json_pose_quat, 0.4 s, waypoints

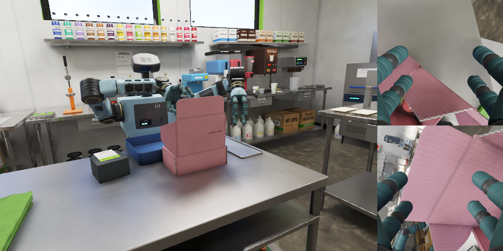R 555 7 270, 96 5 -28, -24 -40 -88, 66, tips 19 -41 131, 19 41 131, -19 40 131, -19 -41 131. L 631 225 194, 52 -32 -79, 66 -44 61, 66, tips 19 41 132, 19 -41 131, -19 -40 131, -19 41 131. Base. Camera 1343 -354 390, -88 42 -24, 44 90 -5
{"right": {"position": [0.555, 0.007, 0.270], "rotation": [0.343, -0.679, 0.425, -0.490], "gripper": 0.066, "thumb": [0.019, -0.041, 0.131], "index": [0.019, 0.041, 0.131], "middle": [-0.019, 0.040, 0.131], "ring": [-0.019, -0.041, 0.131]}, "left": {"position": [0.631, 0.225, 0.194], "rotation": [0.277, 0.834, 0.448, 0.161], "gripper": 0.066, "thumb": [0.019, 0.041, 0.132], "index": [0.019, -0.041, 0.131], "middle": [-0.019, -0.040, 0.131], "ring": [-0.019, 0.041, 0.131]}, "base": [0.000, 0.000, 0.000]}

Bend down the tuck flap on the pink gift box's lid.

{"right": {"position": [0.586, 0.045, 0.279], "rotation": [0.399, -0.576, 0.566, -0.435], "index": [0.019, 0.040, 0.131], "middle": [-0.019, 0.041, 0.131]}, "left": {"position": [0.632, 0.224, 0.195], "rotation": [0.279, 0.832, 0.452, 0.162]}}
